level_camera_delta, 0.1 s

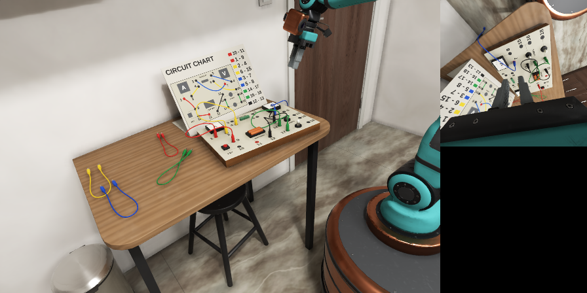R 233 317 1030, -36 93 -10, 27 0 -96, 20. Base. Camera 1298, -8 52 85, 99 15 0

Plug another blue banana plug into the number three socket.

R504501506 B500500500
